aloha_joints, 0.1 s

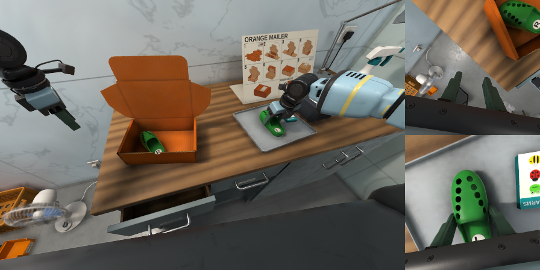R joints 115 56 -104 81 88 -65 20, 594 -404 32, 21 2 -98, 12 -99 0, 60. L joints 141 53 -115 90 106 -86 -18, 536 355 183, 1 -1 -100, -78 -62 0, 40. Torso joints 430. Base. Head -8 50. Camera 178 -11 482, 64 -9 -77, -14 -99 0
[2.454, 0.922, -2.005, 1.568, 1.849, -1.507, -0.318, 0.37, 2.002, 0.970, -1.820, 1.422, 1.539, -1.139, 0.355, 0.55, 0.430, 0.000, 0.000, 0.000, -0.139, 0.872]

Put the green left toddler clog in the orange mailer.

[2.454, 0.921, -2.005, 1.568, 1.849, -1.507, -0.318, 0.37, 2.003, 0.971, -1.820, 1.422, 1.539, -1.139, 0.355, 0.49, 0.430, 0.000, 0.000, 0.000, -0.139, 0.872]
